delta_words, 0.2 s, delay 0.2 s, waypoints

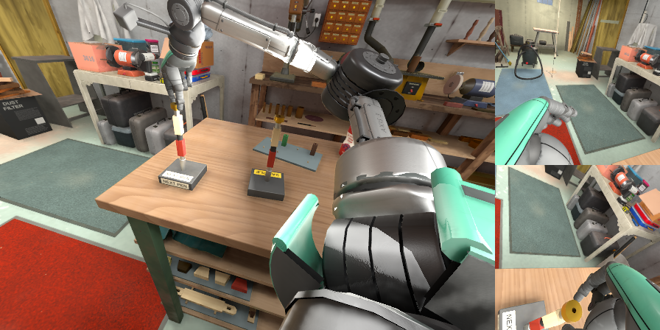R -176 156 499, 1 100 0, -58 1 81, 19, tips 15 23 124, 15 71 126, 6 45 71, -10 41 63, -22 41 57. L -344 85 111, 11 66 75, 95 15 -27, 96, tips 15 12 123, 21 -106 124, 4 -106 125, -13 -107 122, -28 -104 102. Base. Head -52 30. Camera 1320, 5 56 83, 100 -9 0

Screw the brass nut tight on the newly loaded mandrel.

R left 1 down 1 away 1 tipnear 1 ccw 52 close 1t499500500i500500500m500500501r500500501l500500500 L right 0 B500500500 E500500
